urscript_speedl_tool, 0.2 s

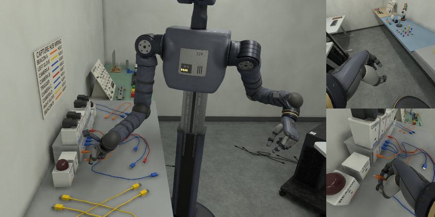R -303 717 998, -47 88 -11, -14 5 99, 0, tips 18 35 106, 19 57 108, 5 40 64, -10 38 60, -20 38 54. L 465 535 896, -52 85 -6, -11 0 99, 17, tips 15 -24 124, 15 -69 125, 6 -43 74, -10 -40 66, -22 -39 59. Base. Camera 776, 2 40 92, 100 -5 0

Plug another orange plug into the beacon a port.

speedl(in_tool([0.009, -0.172, 0.087, -0.26, 0.08, 0.07]), a=5) # right
rq_move(255) # right
set_thumb([0.000, 0.000, 0.000]) # right
set_index([0.000, 0.000, 0.000]) # right
set_middle([0.000, 0.000, 0.000]) # right
set_ring([0.000, 0.000, 0.000]) # right
set_little([0.000, 0.000, 0.000]) # right
speedl(in_tool([0.000, 0.000, 0.000, 0.00, 0.00, 0.00]), a=5) # left
rq_move(211) # left
set_thumb([0.000, 0.000, 0.000]) # left
set_index([0.000, 0.000, 0.000]) # left
set_middle([0.000, 0.000, 0.000]) # left
set_ring([0.000, 0.000, 0.000]) # left
set_little([0.000, 0.000, 0.000]) # left
set_base([0.000, 0.000, 0.00])
